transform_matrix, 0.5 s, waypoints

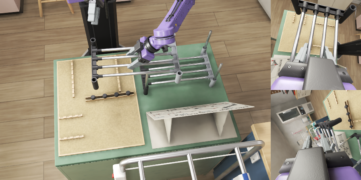R 414 -64 413, 86 -30 -42, -34 28 -90, 32. L 573 62 296, -11 -63 -77, -99 14 2, 55. Base. Camera 1274 -91 1357, -46 12 -88, 23 97 1
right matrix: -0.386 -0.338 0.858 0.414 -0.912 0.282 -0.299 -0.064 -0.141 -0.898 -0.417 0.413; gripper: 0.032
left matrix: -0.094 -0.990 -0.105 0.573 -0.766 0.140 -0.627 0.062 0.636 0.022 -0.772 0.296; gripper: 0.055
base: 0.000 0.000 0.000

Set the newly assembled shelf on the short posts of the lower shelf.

right matrix: -0.390 -0.338 0.857 0.414 -0.910 0.286 -0.302 -0.064 -0.143 -0.897 -0.419 0.413
left matrix: -0.082 -0.994 -0.069 0.521 -0.766 0.107 -0.633 0.271 0.637 0.001 -0.771 0.278; gripper: 0.015
